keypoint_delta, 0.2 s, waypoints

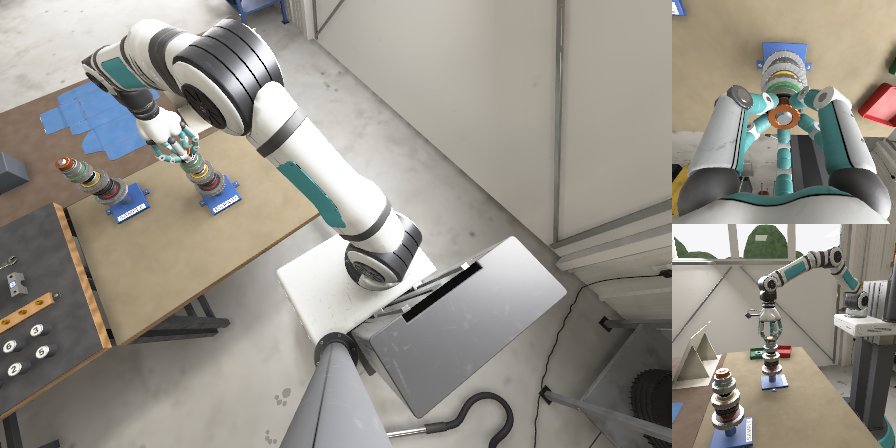R -456 593 478, 0 100 0, 97 0 -26, 33, tips 0 -24 146, 23 -7 145, 15 20 146, -15 20 146, -24 -7 146. Base. Camera 1644, 0 92 38, 100 0 0

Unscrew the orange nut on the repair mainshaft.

R500499499514501484487500519t500519489i476509485m484479485r517477483l527507484 B500500500
